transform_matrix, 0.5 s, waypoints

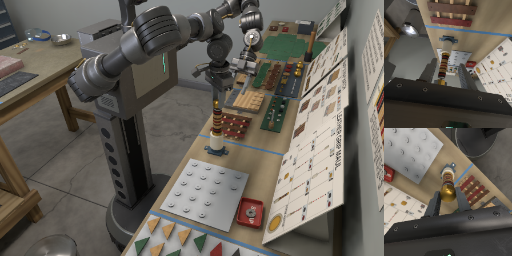R 432 7 230, 0 0 -100, -88 47 0, 34. L 432 166 205, 0 -64 -77, 100 0 0, 50. Base. Camera 852 -794 787, -45 67 -60, 84 54 -3
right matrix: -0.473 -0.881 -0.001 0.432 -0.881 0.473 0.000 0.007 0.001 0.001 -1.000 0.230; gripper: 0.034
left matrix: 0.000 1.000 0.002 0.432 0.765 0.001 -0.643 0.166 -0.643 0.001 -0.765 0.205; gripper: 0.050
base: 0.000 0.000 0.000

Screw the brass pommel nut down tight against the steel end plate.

right matrix: -0.188 -0.982 0.001 0.431 -0.982 0.188 0.001 0.007 -0.001 0.000 -1.000 0.232; gripper: 0.049
left matrix: 0.000 1.000 0.002 0.432 0.766 0.001 -0.643 0.166 -0.643 0.002 -0.766 0.205
